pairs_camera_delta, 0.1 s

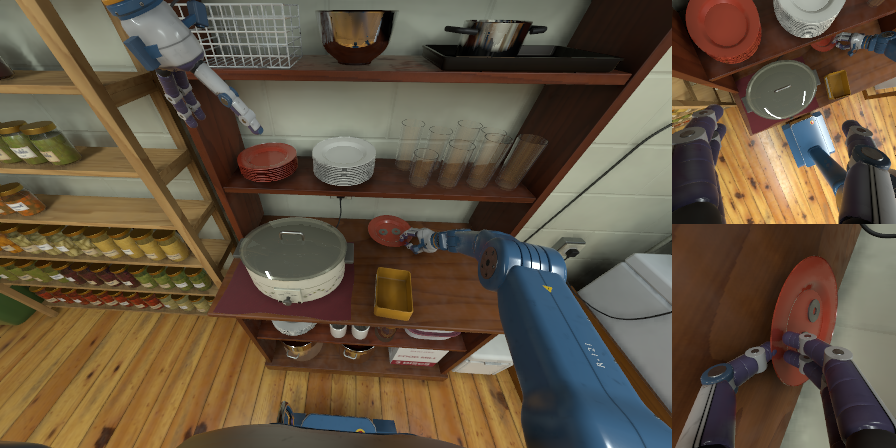R 282 66 912, -45 6 89, -40 -91 -14, 5, tips 0 -16 145, 12 6 147, -12 6 147. L -196 -178 384, 20 49 85, 88 28 -38, 126, tips 0 75 145, 12 -74 147, -12 -74 147. Camera 705, 0 -72 -69

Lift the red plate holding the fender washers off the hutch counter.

R: position x=+0 y=+2 z=+1 rotation rx=-0.2 ry=-0.1 rz=+0.1 grip=-5 thumb thumb_x=+0 thumb_y=+14 thumb_z=-5 index index_x=+0 index_y=-9 index_z=-5 middle middle_x=+0 middle_y=-9 middle_z=-5 | L: position x=+0 y=+0 z=+1 rotation rx=+0.1 ry=+0.0 rz=+0.0
